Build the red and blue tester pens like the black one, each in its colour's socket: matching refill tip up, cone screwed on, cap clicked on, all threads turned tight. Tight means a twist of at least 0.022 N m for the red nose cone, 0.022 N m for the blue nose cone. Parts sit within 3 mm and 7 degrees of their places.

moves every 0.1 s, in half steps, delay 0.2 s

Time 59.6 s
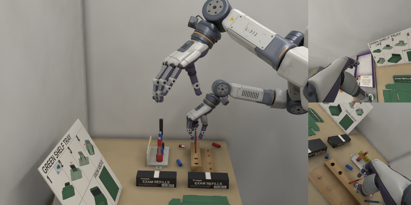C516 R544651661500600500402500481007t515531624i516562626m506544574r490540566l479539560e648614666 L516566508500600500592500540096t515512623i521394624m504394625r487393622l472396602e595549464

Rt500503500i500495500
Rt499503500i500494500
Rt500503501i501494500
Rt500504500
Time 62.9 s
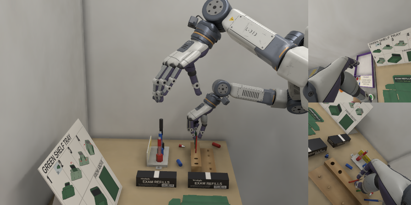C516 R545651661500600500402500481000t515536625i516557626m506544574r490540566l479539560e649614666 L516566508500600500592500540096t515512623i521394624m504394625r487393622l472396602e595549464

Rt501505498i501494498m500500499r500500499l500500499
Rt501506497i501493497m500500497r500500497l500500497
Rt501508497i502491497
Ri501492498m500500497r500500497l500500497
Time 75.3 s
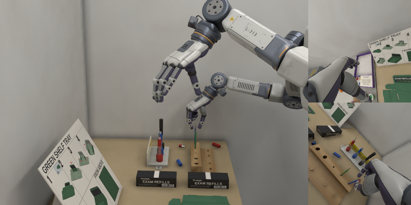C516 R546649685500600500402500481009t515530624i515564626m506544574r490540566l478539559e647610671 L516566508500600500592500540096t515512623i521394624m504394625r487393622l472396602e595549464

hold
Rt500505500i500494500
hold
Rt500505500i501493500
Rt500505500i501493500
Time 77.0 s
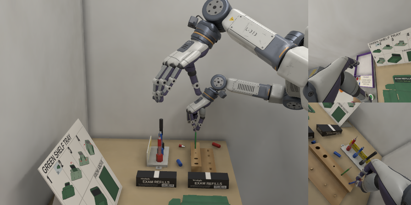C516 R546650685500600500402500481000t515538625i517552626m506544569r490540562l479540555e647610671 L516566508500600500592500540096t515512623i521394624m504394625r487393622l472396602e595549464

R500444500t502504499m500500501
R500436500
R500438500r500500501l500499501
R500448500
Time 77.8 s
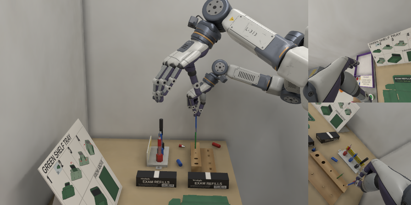C516 R546633685500600500402500481000t516538625i517552626m506544569r490541562l478540556e646605675 L516566508500600500592500540096t515512623i521394624m504394625r487393622l472396602e595549464

Rm500500501
hold
hold
hold
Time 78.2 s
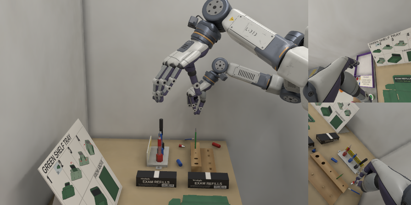C516 R546632685500600500402500481000t515539625i517551625m506544570r490541562l478540556e646605676 L516566508500600500592500540096t515512623i521394624m504394625r487393622l472396602e595549464

hold
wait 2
Rt500498500i500504501
Rt499483503i498517503m500500501r500500501
Rt499468502i497538502m500500503r500500502l501500501
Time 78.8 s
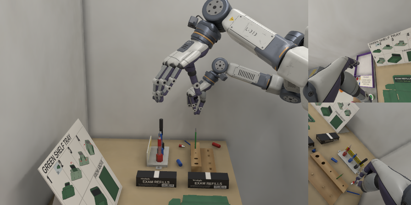C516 R546632685500600500402500481000t515539625i517551625m506544570r490541562l478540556e646605676 L516566508500600500592500540096t515512623i521394624m504394625r487393622l472396602e595549464

Rt501460499i499548498m500500503l501500502
Rt501469497m500500503r500500502
Rt501481497r500500502l500500502
Rt500489498i500512497
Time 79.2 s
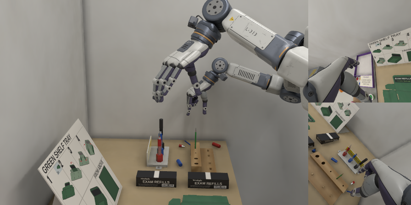C516 R546632685500600500402500481049t515503626i515590628m506544573r490541564l479539558e646605676 L516566508500600500592500540096t515512623i521394624m504394625r487393622l472396602e595549464

hold
hold
hold
R499506503501498502500t500505502i500498501
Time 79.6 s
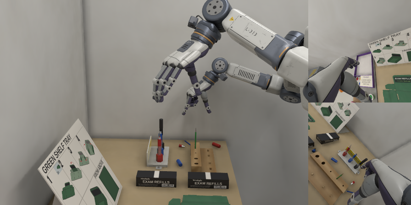C516 R546632685500600500402500481071t515488623i515603625m506544574r490541565l478539559e646605676 L516566508500600500592500540096t515512623i521394624m504394625r487393622l472396602e595549464

R498512507503496501500t500507502i500496501m500500499
R498528513507494502500t500507501i500496501m500499500
R497540520511492502500t500512500i500488498
R497560529515488505500t500510500i500488496
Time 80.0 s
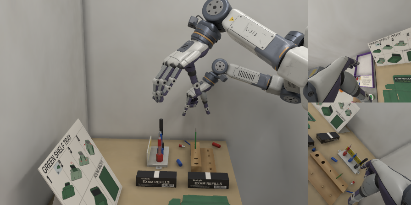C516 R546633686499600501402500479064t515493624i515600625m506544574r490541566l478539559e646605676 L516566508500600500592500540096t515512623i521394624m504394625r487393622l472396602e595549464

R495572534517484507500i500489492
R496580537519484506500t500502497i501488484m500501500
R495578538519484506500t500506492i501489487
R495570534517486507500t500511483i501490492
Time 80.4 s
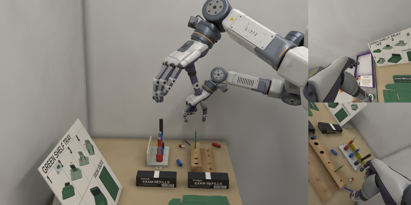C516 R545645692496599510404499471045t515504625i515585619m506543574r490541566l478539559e646607674 L516566508500600500592500540096t515512623i521394624m504394625r487393622l472396602e595549464

R497556527515488505500t500510485i501491498
R498538518511492502500t500510490i501488500
R500524511507494502500t501510497i501494500
Rt502511499i501494500
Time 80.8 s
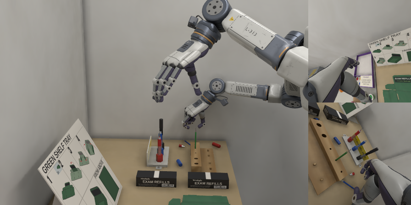C516 R544657698491598520407499463026t516516609i517570608m506544574r490541566l478539559e645609672 L516566508500600500592500540096t515512623i521394624m504394625r487393622l472396602e595549464

R501504502t501509499
Rt501506499
Rt499497499i500498499m500500499
Rt500496500m500500498r500500499l501500499
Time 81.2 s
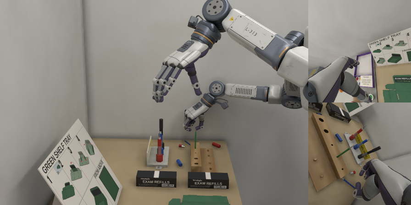C516 R543659699490597522408500461010t517528607i518563608m506544574r490541566l478539559e645610672 L516566508500600500592500540096t515512623i521394624m504394625r487393622l472396602e595549464

Rt500502501i500501500m500499500r500500501l501500500
Rt501503500i500501500m500500501
Rt501504500l500500501
Rt500500499i500498499m500500499r500500499l500500499
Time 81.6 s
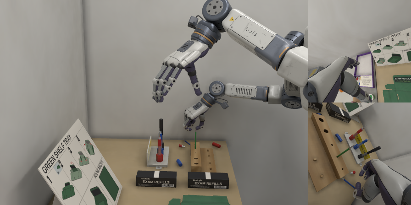C516 R544659699490597522408500461010t517528607i518562608m506543574r490541566l479539559e645610672 L516566508500600500592500540096t515512623i521394624m504394625r487393622l472396602e595549464

Rt500502500i499500500m499500500r500499500l500499500
Rt500501500i500499500m500500499r500500499l500500499
R500504500t500503499i500497499m500500498r500500497l500500498
R500512500t500501500i500501500m500500501r500500501l500500501
R500526500r500500501
R501542497t500499501r500500502
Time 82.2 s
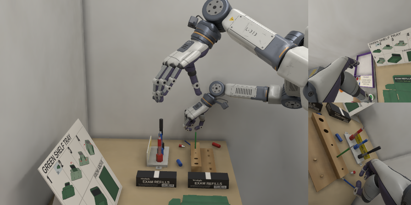C516 R544660699490597522408500461005t518532606i518561607m506543572r490540564l478539558e645610672 L516566508500600500592500540096t515512623i521394624m504394625r487393622l472396602e595549464

R501554497
R503562497
R504560499
R502556499
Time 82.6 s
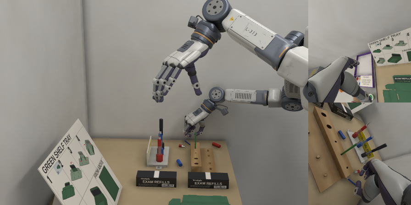C516 R544668699490597522408500461007t518531607i518563607m506543574r490540566l478539560e644612670 L516566508500600500592500540096t515512623i521394624m504394625r487393622l472396602e595549464

R502546499
R500534500
R500520500
hold
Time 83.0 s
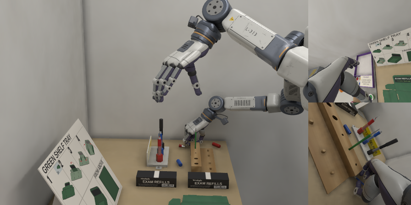C516 R544678699490597522408500461007t518531607i518563607m506543574r490540566l478539560e643615667 L516566508500600500592500540096t515512623i521394624m504394625r487393622l472396602e595549464

hold
hold
Rt500505500i501496501
hold
Ri500495500
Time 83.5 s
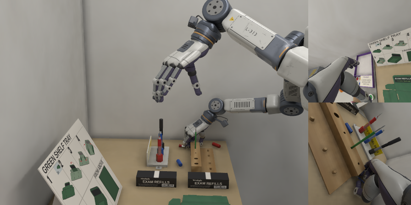C516 R544679699490597522408500461007t518531607i518563608m506543574r490540566l478539560e642616667 L516566508500600500592500540096t515512623i521394624m504394625r487393622l472396602e595549464

Ri500495500
Ri500495500
Rt500496500i501495500
Rt500498500i500497500
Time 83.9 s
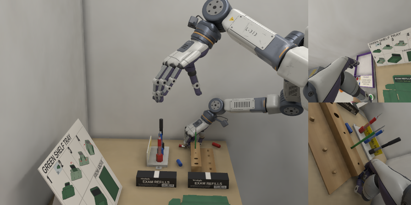C516 R544679699490597522408500461000t518536607i519557608m506543574r490540566l478539560e642616667 L516566508500600500592500540096t515512623i521394624m504394625r487393622l472396602e595549464

Rt500502499i500498499m500500499r500500499l501500499
Rt500505498i500497498m500500497r500500497l501500497
Rt500505498m500500497
Rm500500497r500500497l501500497
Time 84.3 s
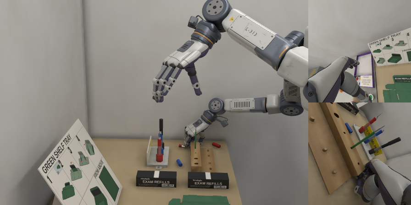C516 R544679699490597522408500461000t518536606i519553608m506543574r490540566l479539559e642616667 L516566508500600500592500540096t515512623i521394624m504394625r487393622l472396602e595549464

Rm500500497r500500497l501500497
Ri500496498m500500497r500500497
Ri501496498m500500497r500500497l500500498
Rm500500497l500501498
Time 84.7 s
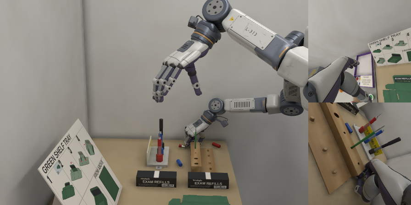C516 R544679699490597522408500461000t518536606i519553608m506544570r490540562l479539555e642616667 L516566508500600500592500540096t515512623i521394624m504394625r487393622l472396602e595549464

hold
R500496500t500504498m500501498r500501498l500501499
R500492500
R500484500
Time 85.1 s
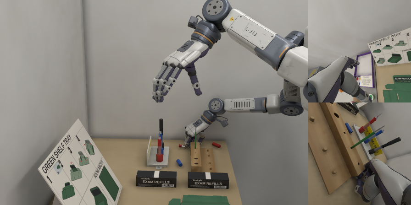C516 R544679699490597522408500461000t518536606i519553608m506544566r490540559l479540553e642616667 L516566508500600500592500540096t515512623i521394624m504394625r487393622l472396602e595549464

R500480500m500500499r499502499l500501499
R500478500
R500478500
R500480500
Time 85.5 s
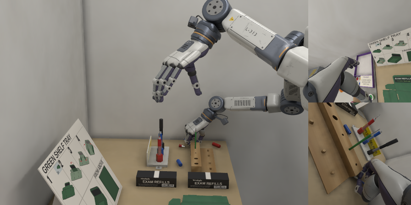C516 R544676699490597522408500461000t518536606i519553608m506545565r490542558l478541552e643615667 L516566508500600500592500540096t515512623i521394624m504394625r487393622l472396602e595549464

R500480500
R500478500
R500478500
R500482500
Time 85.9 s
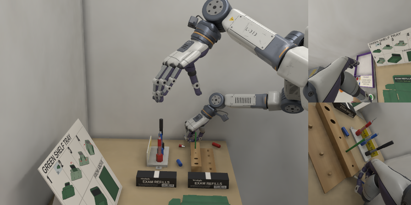C516 R544672699490597522408500461000t518536606i519553608m506544565r490542557l478541552e644614668 L516566508500600500592500540096t515512623i521394624m504394625r487393622l472396602e595549464

R500486500
hold
R500496500
hold
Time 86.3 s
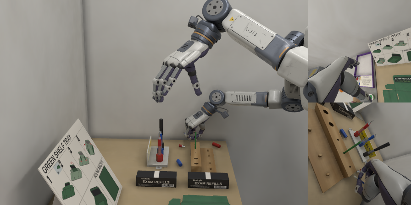C516 R544669699490597522408500461000t518536606i519553608m506544565r490542557l478541552e644613669 L516566508500600500592500540096t515512623i521394624m504394625r487393622l472396602e595549464

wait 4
R500496500
R500488500
R500476500
R500466500
R500454500
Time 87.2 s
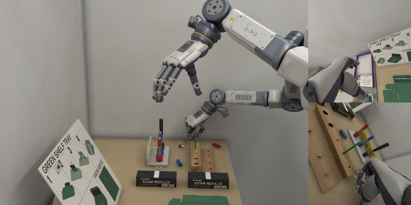C516 R544668699490597522408500461000t518536606i519553608m506544565r490542557l478541552e645612670 L516566508500600500592500540096t515512623i521394624m504394625r487393622l472396602e595549464

R500442500
R500432500
R500428500
R498428494
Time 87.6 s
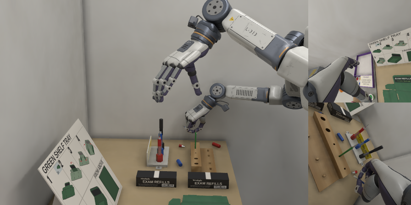C516 R544660699490597522408500461000t518536606i519553608m506544565r490542557l478541552e646610672 L516566508500600500592500540096t515512623i521394624m504394625r487393622l472396602e595549464

R495432487500502500500
R492442471500504500500
R486454454500506500500
R482472438500508500500
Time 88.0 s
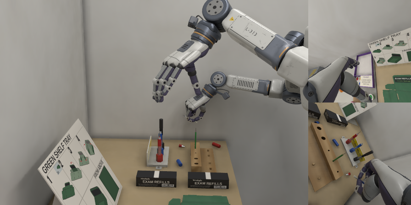C516 R544647698490597522408500461000t518536606i519553608m506544565r490542557l478541552e647606675 L516566508500600500592500540096t515512623i521394624m504394625r487393622l472396602e595549464

R480486431500510500500
R479494429500510500500
R477496430500510500500
R477496430500510500500
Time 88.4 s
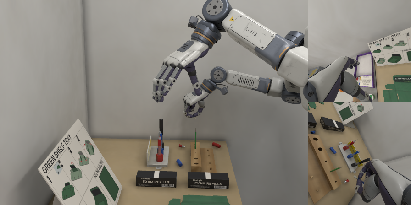C516 R541640688491597523406500466000t518536606i519553608m506544565r490542557l478541552e646606675 L516566508500600500592500540096t515512623i521394624m504394625r487393622l472396602e595549464

R477496430500510500500
R479496429498508501500
R479496429498508501500
R479498429500508500500
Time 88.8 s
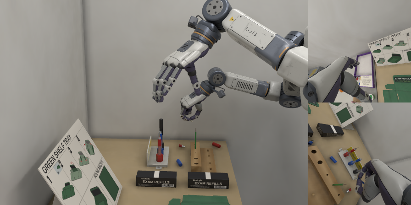C516 R537639675493597524404500472000t518536606i519553608m506544565r490542557l478541552e642610673 L516566508500600500592500540096t515512623i521394624m504394625r487393622l472396602e595549464

R477498430500510500500
R477498430499510498500t501504498
R477498430500510500500
R479500429500510500500
